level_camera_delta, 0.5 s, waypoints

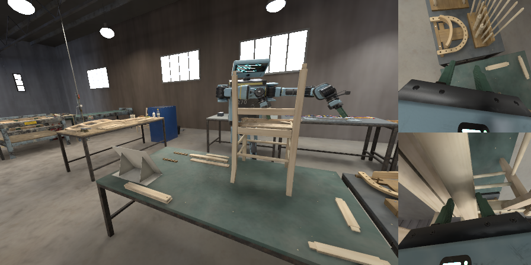R 527 187 1155, 28 91 -31, 45 16 88, 51. L 1012 175 1062, 36 82 -45, -78 0 -62, 43. Base. Camera 1248, -1 24 97, 100 4 0

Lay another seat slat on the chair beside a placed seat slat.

R535499482501500500490 L500499500 B500500500
